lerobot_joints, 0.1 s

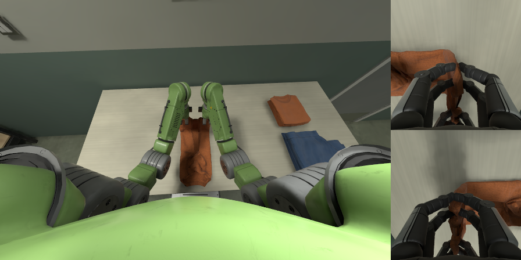R joints -18 3 33 82 116 151 -46, 501 -69 118, 7 0 -100, -100 0 -7, 0, tips 18 -7 144, 18 2 140, -18 10 144, -18 -9 143. L joints -18 1 36 80 117 149 -44, 501 65 118, 7 0 -100, 100 0 7, 0, tips 18 10 144, 18 -6 142, -18 -8 143, -18 9 143. Torso joints 757. Base. Head 0 63. Camera 97 0 783, 45 0 -89, 0 -100 0
{"right_j1.pos": -17.7, "right_j2.pos": 2.5, "right_j3.pos": 33.2, "right_j4.pos": 82.1, "right_j5.pos": 116.2, "right_j6.pos": 151.0, "right_j7.pos": -45.7, "right_grip.pos": 0, "right_thumb_x.pos": 18.4, "right_thumb_y.pos": -6.8, "right_thumb_z.pos": 143.7, "right_index_x.pos": 18.4, "right_index_y.pos": 1.8, "right_index_z.pos": 140.4, "right_middle_x.pos": -18.4, "right_middle_y.pos": 10.1, "right_middle_z.pos": 144.1, "right_ring_x.pos": -18.4, "right_ring_y.pos": -8.6, "right_ring_z.pos": 143.4, "left_j1.pos": -18.3, "left_j2.pos": 1.4, "left_j3.pos": 35.7, "left_j4.pos": 80.1, "left_j5.pos": 117.1, "left_j6.pos": 149.3, "left_j7.pos": -43.6, "left_grip.pos": 0, "left_thumb_x.pos": 18.4, "left_thumb_y.pos": 10.0, "left_thumb_z.pos": 143.6, "left_index_x.pos": 18.4, "left_index_y.pos": -6.4, "left_index_z.pos": 141.6, "left_middle_x.pos": -18.4, "left_middle_y.pos": -8.3, "left_middle_z.pos": 142.9, "left_ring_x.pos": -18.4, "left_ring_y.pos": 8.9, "left_ring_z.pos": 143.2, "t1.pos": 756.6, "forward.pos": 0.0, "left.pos": 0.0, "turn_left.pos": 0.0, "pan.pos": -0.1, "tilt.pos": 62.9}

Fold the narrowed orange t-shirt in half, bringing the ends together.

{"right_j1.pos": -18.8, "right_j2.pos": -3.5, "right_j3.pos": 38.1, "right_j4.pos": 85.6, "right_j5.pos": 112.6, "right_j6.pos": 154.7, "right_j7.pos": -48.0, "right_grip.pos": 0, "right_thumb_x.pos": 18.0, "right_thumb_y.pos": 17.8, "right_thumb_z.pos": 128.3, "right_index_x.pos": 18.4, "right_index_y.pos": -26.4, "right_index_z.pos": 120.9, "right_middle_x.pos": -18.4, "right_middle_y.pos": -28.8, "right_middle_z.pos": 117.1, "right_ring_x.pos": -18.4, "right_ring_y.pos": 28.5, "right_ring_z.pos": 117.3, "left_j1.pos": -19.5, "left_j2.pos": -4.6, "left_j3.pos": 40.4, "left_j4.pos": 83.7, "left_j5.pos": 113.7, "left_j6.pos": 152.9, "left_j7.pos": -45.6, "left_grip.pos": 0, "left_thumb_x.pos": 18.4, "left_thumb_y.pos": -14.8, "left_thumb_z.pos": 129.2, "left_index_x.pos": 18.4, "left_index_y.pos": 25.5, "left_index_z.pos": 120.4, "left_middle_x.pos": -18.4, "left_middle_y.pos": 26.9, "left_middle_z.pos": 118.8, "left_ring_x.pos": -18.4, "left_ring_y.pos": -27.1, "left_ring_z.pos": 118.1, "t1.pos": 756.6, "forward.pos": 0.0, "left.pos": 0.1, "turn_left.pos": 0.0, "pan.pos": -0.1, "tilt.pos": 62.9}
